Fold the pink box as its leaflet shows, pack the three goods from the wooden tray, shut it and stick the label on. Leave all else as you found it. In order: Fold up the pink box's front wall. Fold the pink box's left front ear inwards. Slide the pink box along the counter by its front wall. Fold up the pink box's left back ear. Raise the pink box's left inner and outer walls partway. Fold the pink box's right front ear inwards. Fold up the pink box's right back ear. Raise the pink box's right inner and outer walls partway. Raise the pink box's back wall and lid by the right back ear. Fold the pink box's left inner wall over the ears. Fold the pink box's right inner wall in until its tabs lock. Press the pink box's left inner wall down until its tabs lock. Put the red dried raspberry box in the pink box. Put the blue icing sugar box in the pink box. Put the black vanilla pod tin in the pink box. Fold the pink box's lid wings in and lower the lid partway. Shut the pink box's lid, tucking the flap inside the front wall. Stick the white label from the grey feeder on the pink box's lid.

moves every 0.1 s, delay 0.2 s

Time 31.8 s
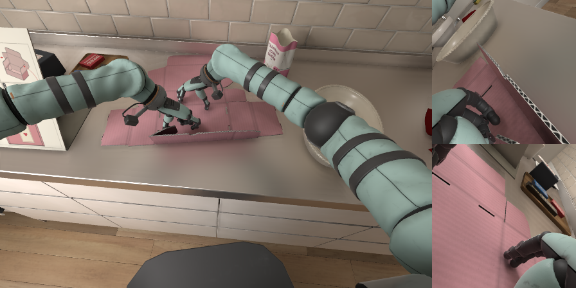C556 R483618372498600502405497530081t514495602i518589604m504589606e557575314 L477615341500600500400500491031t513490591i513430591m505464563e402558293 E493550

L499500501
Rm499501501
Rt500501501 L499499500
Rm500498501
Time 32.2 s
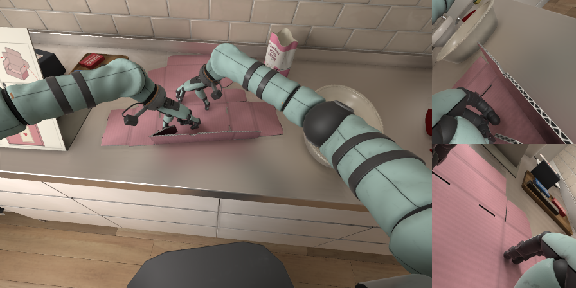C556 R483618372499600501405499530081t514494602i518589604m503595604e557575314 L477615341500600500400500491031t513490591i513430591m505464563e402558293 E493550

Rm500497501 Lt501501500
Rm500497501
Rm500496501
Rm500495502
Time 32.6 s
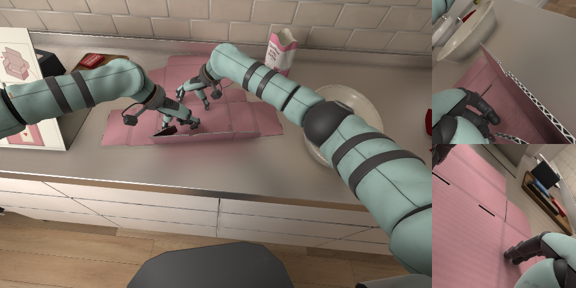C556 R483618372499600501405499530081t514493603i518589604m503594604e557575314 L477615341500600500400500491031t513491591i513430591m505464563e402558292 E493550

Rm500494502 Lt500500499
hold
Rm501493502
Rm501492502
Rm501491502
hold
Rt500502500m501490502
Rm501489502 Lt500501500
Lt499501500
Rm501488502 L500499501
Rm501487503 L490492506500500493500
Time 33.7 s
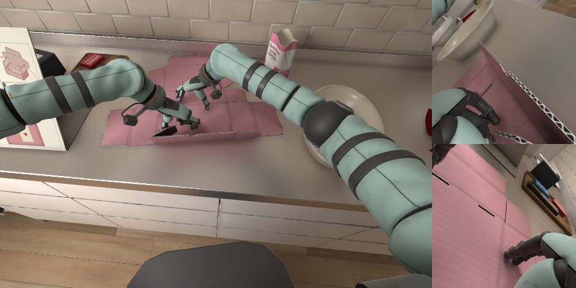C556 R483618372499600501405499530081t514493603i518589604m503593604e557575314 L477615341500600500400500491031t513491591i513430591m505464563e402558292 E493550

Rm501486503 L477484513501500484500
L468481517502500481500
R502508498t498505503i500499501m501488502 L466481519502500482500t501499500
R502489498t499514503i500493501m501489501 L474473514501500487500
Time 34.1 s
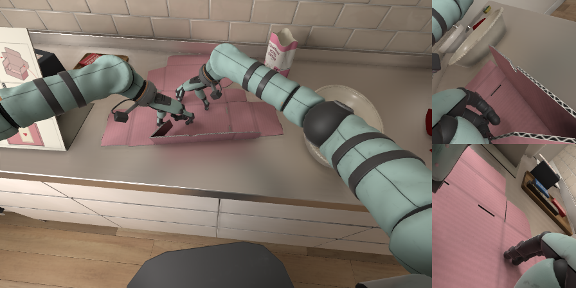C556 R483618372499600501405498530081t514493602i518589604m503593604e557575314 L472611344512599501401512491032t512491591i513430591m505464563e398561289 E493550

R503465497499501498500t499518502i500488501m501487501 L485465506501500494500
R505454489500506500500t500511500i500490500m500489500 L493472501
R508460477501512501500t500506499i500494499m500489500 L499487497
R511472466502519502500t500501499i500493499m500489499 L502496497500500500500
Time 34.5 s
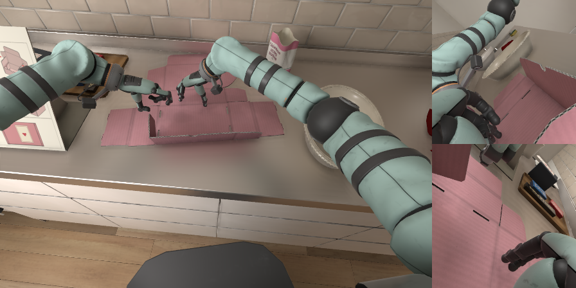C556 R484611370500600501405500531065t513504606i518582607m504581606e560571314 L462599349530595503405531491031t513490591i513430591m505464563e394562283 E493550

R512483458503524503500t500504500i500490500m500495500
R512489455503526503500t500504500m500495500
R512490455503526503500t500511499i500496500m500497499
R512490455503527503500t500499500m500499500
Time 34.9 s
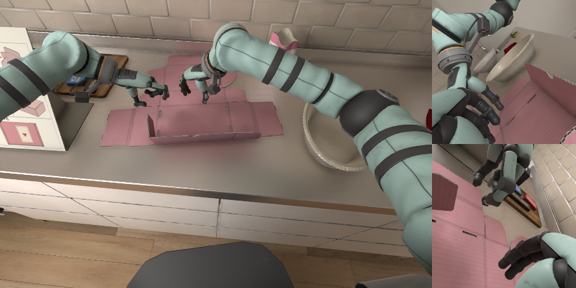C556 R487599358498600505417495555048t513510605i518571606m504568605e575568314 L461596349531595503405531491031t513490591i513430591m505464563e393561284 E493550

R512489455503527503500t500503500i500496500m500498500
R511492457504528503500t500497500i500499500m500499500
R510496461504530503500m500499500
R507503473504528503500
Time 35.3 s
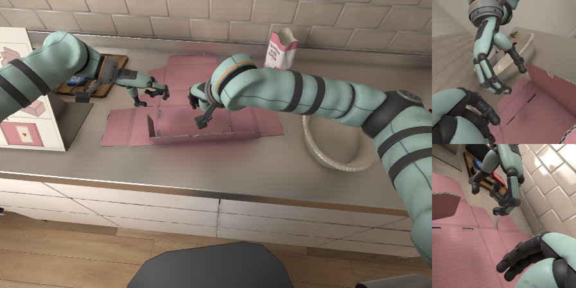C556 R493595338496599512446488583040t513514605i518566606m504566605e581567313 L461596349531595503405531491031t513490591i513430591m505464563e393561284 E493550

R503510486504525503500 L500499499
R501508494502516502500
R500502497
R501500498500501499500
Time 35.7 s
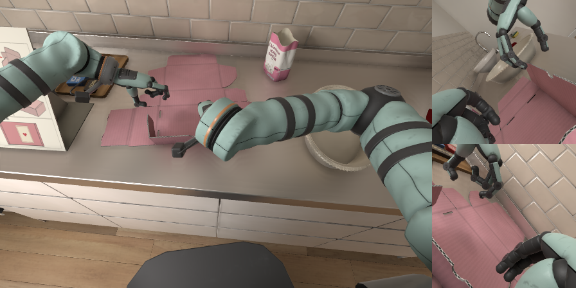C556 R496596327497598520486479597040t513513604i518565606m504565605e573567315 L461596349531595503405531491031t513490591i513430591m505464563e393561284 E493550

R501499499
hold
hold
R501498498
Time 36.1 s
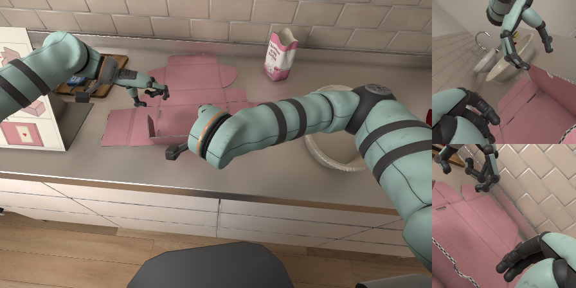C556 R496597327498598521491479597040t513513604i518566606m504565605e571566315 L461596349531595503405531491031t513490591i513430591m505464563e393561284 E493550

R501498497 L502498497
hold
hold
hold
R500508502t500505500i500494500m500495500
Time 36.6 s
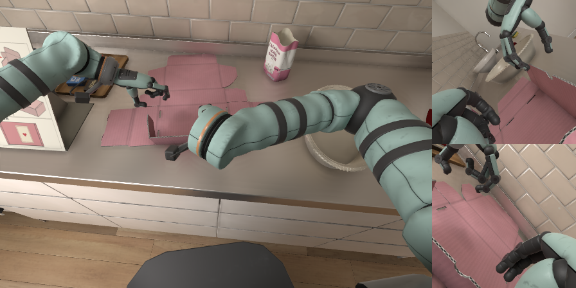C556 R496597326498598521491479597040t513513604i518566606m504565605e571566315 L461596349531595503405531491031t513490591i513430591m505464563e392561283 E493550

R499517506t500508500i500492500m500492500
R499520507t500503500i500496500m500497500
R499519506t500509498i500494498m500497499
R500511503t500501500i500497500m500498500 L501498499
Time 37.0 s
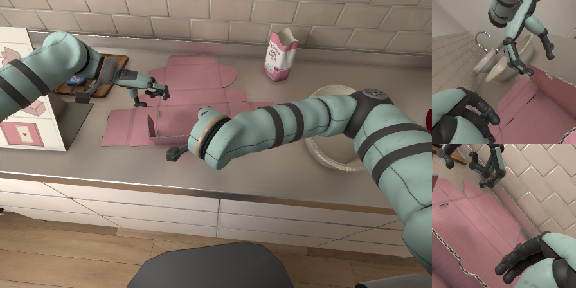C556 R496601328498598521491479597032t513516604i518561606m504561605e571569314 L461596349531595503405531491031t513490591i513430591m505464563e393561284 E493550

Rt500503500i500496500m500495500
Rt500501501
Rt500503500i500495500m500495500
Rt500504500i500495500m500495500
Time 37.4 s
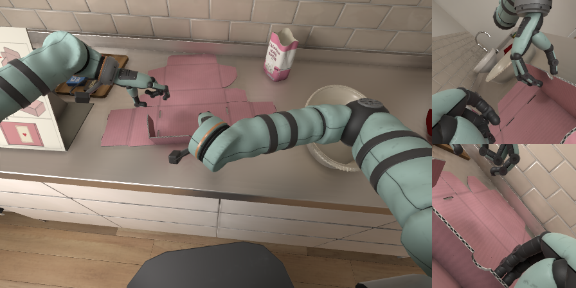C556 R495607330498598521491479597024t513521604i518556605m504558605e572573313 L461596349531595503405531491031t513490591i513430591m505464563e393561284 E493550

Rt500504500i500495500m500495500
Ri500495500m500495500
Rt500504500i500495500m500495500
Rt499504500i500495500m500495500
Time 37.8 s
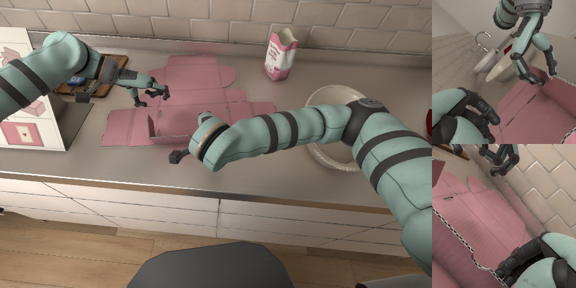C556 R495606330498598521491479597014t513524604i517551605m504552605e572573313 L461596349531595503405531491031t513490591i513430591m505464563e393561284 E493550

Rt499504500i500494500m500495500
Rt500504500i500495500m500495500
Rt500504500m500496500
hold
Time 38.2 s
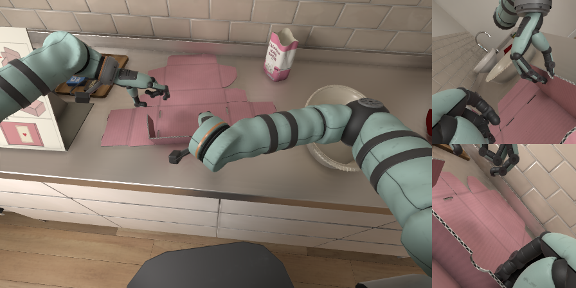C556 R495606330498598521491479597005t513529604i518546606m504546605e572573313 L461596349531595503405531491031t513490591i513430591m505464563e393561284 E493550

Rt501512496i499490496m500496498
Rt503524489i498482492m500492495
R502499497t504531483i498478488m500489493 L501499498
R507499488500498500500m501490494 L503498492500499500500e496497497
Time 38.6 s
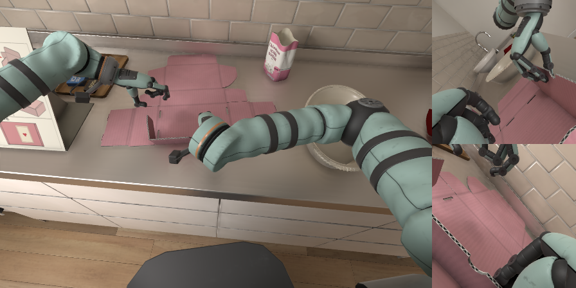C556 R495606330498598521491479597000t513531605i517542606m504543606e572573313 L461596349531595503405531491031t513490591i513430591m505464563e393561284 E493550

R511498480500497500500t504531483i497478488m500489494 L505498486500498500500e492496494
R508498484500498500500 L506498483500498500500
R504499493 L506498483500498500500
R501499498 L504499490
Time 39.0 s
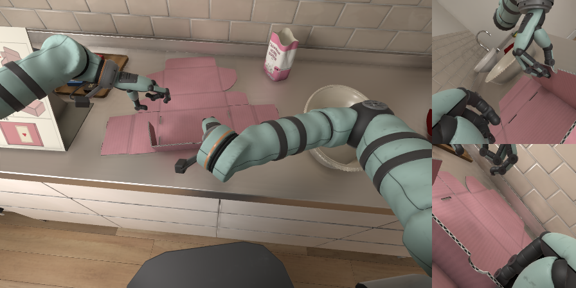C556 R498606325497598521488479597000t513532604i518541605m505542605e574573312 L463596345531595504405531489031t513490591i513430591m505464563e390560282 E493550

hold
L501499499
hold
hold
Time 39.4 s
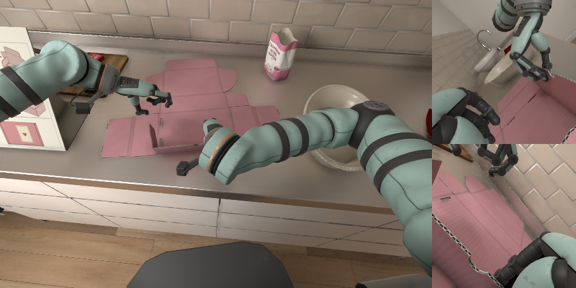C556 R499606324497598521488479597000t512532604i518541605m504542605e575574312 L464596342531595504406531488031t513490591i513430591m505464563e388560280 E493550

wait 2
B500499501
B500497502
B500496503
B500496504
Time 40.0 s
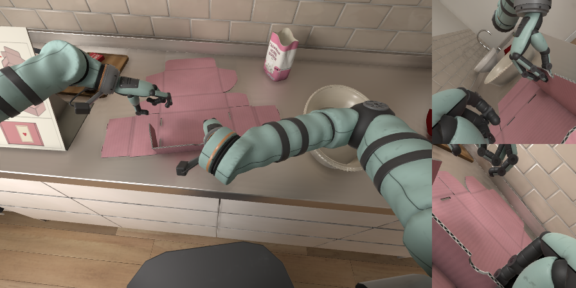C556 R499606324498598521488479597000t512532604i518541605m504542605e575574312 L464596342531595504406531488031t513490591i513430591m505464563e388560280 E493550

B500495504
B500494504
B501493505
B501493506
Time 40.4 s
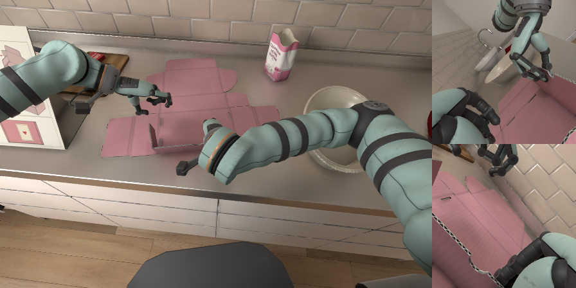C556 R499606324498598521488479597000t512532604i518541605m504542605e574574312 L464596342531595504406531488031t513490591i513430591m505464563e388560280 E493550

Rt505532482 B500492507
B500492508
B500491508
B500490508
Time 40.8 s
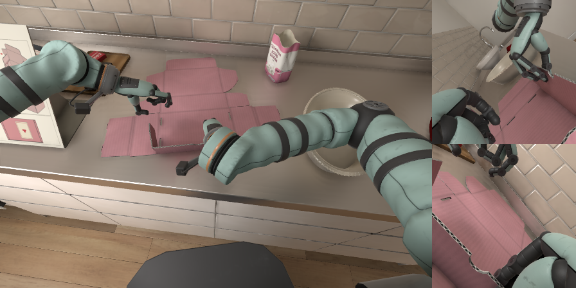C556 R499606324497598521488479597000t513532604i518541605m504542605e574574312 L464596342531595504406531488031t513490591i513430591m505464563e388560280 E493550

B501490508
B501490508
B500490508
B500490509
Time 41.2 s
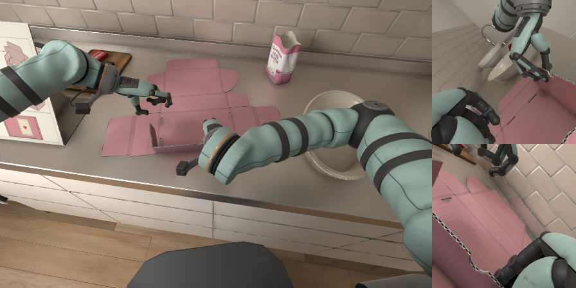C556 R499606324497598521488479597000t513532604i518541605m504542605e574574312 L464596342531595504406531488031t513490591i513430591m505464563e388560280 E493550

B500489509
B501489509
B501490509
B500490508
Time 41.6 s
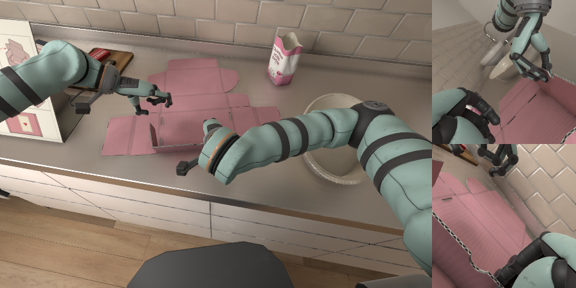C556 R499606324498598521488479597000t513532604i518541605m504542605e574574312 L464596342531595504406531488031t513490591i513430591m505464563e388560280 E493550

B500490508
B500491508
B500491507
B501492507
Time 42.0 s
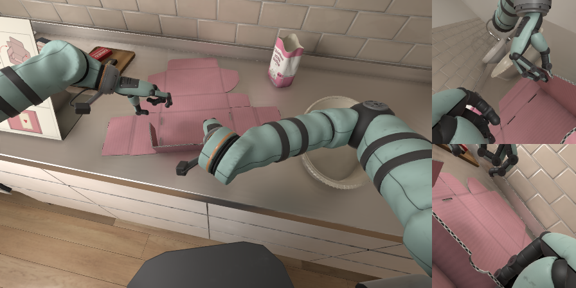C556 R499606324497598521488479597000t513532604i518541605m504542605e574574312 L464596342531595504406531488031t513490591i513430591m505464563e388560280 E493550

B501492507
B500493506
B500494505
B500495504
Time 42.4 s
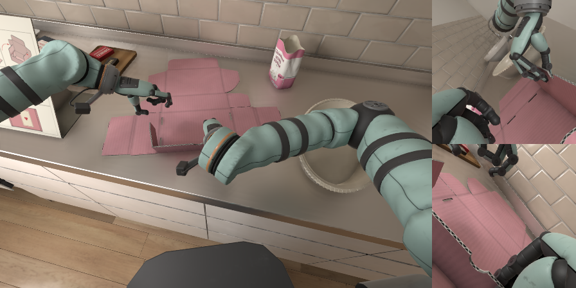C556 R499606324497598521488479597000t513532604i518541605m504542605e574574312 L464596342531595504406531488031t513490591i513430591m505464563e388560280 E493550

B500495504
B500496504
B500497503
hold
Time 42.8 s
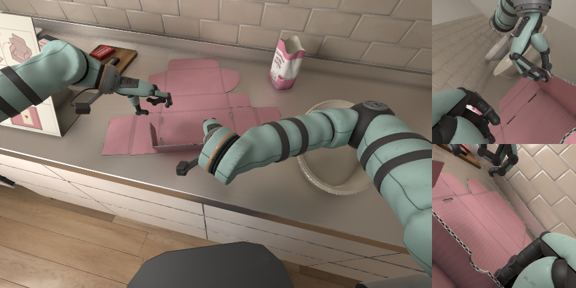C556 R499606324497598521488479597000t513532604i518541605m504542605e574574312 L464596342531595504406531488031t513490591i513430591m505464563e388560280 E493550

hold
hold
hold
Rm501491495
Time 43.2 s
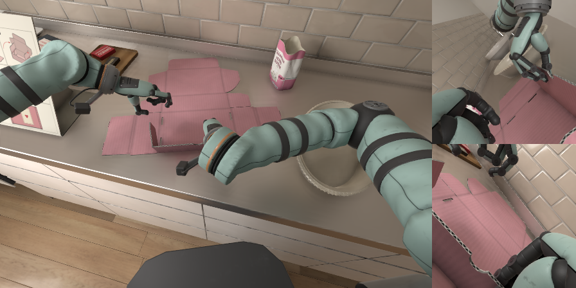C556 R499606324497598521488479597000t513532604i518541605m504542605e574574312 L464596342531595504406531488031t513490591i513430591m505464563e388560280 E493550

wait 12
Rt504532481m503490494
hold
Rt501518493i498489495m502494497
Rt500500501i500499500m500499500
R501498499t500499500i501501500m500501500
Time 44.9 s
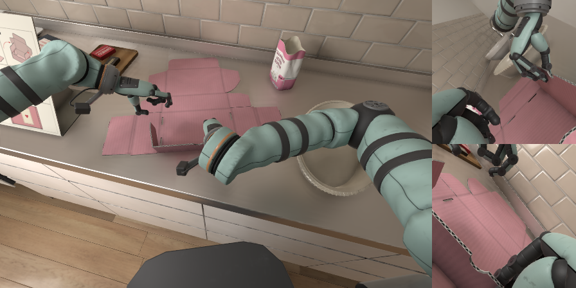C556 R499606324497598521488479597000t512532604i518541605m502542605e575574312 L464596342531595504406531488031t513490591i513430591m505464563e388560280 E493550

Rt501499500i502501501m499502500
Rt501499499i501502500m499503499
Rt501499499i500504500m499503500
Rt500493499i501513499m500510500
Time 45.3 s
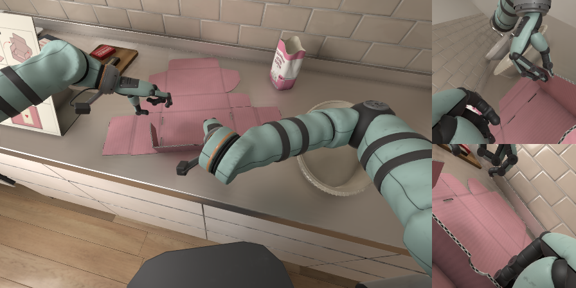C556 R499606324498598521488479597001t512528605i517542605m502543605e575573312 L464596342531595504406531488031t513490591i513430591m505464563e388560280 E493550

Rt500489499i500515500m500512500
Rt500492500i500511500m501510500
Rt500498501m502506501
Rt500502501m502502501
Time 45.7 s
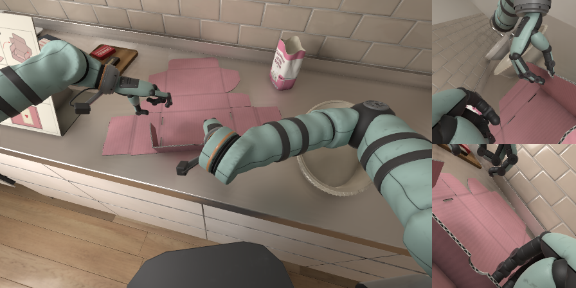C556 R499606324498598521488479597016t512523604i518552605m501551605e575574312 L464596342531595504406531488031t513490591i513430591m505464563e388559280 E493550

hold
R501490495t500496500i500505500m501506500 L493503507503498500500
R501473489t500490500i500511500m501511500 L479510521508496500500
R501465488500498500500t500496500i500504500m500504500 L470515531511494500500
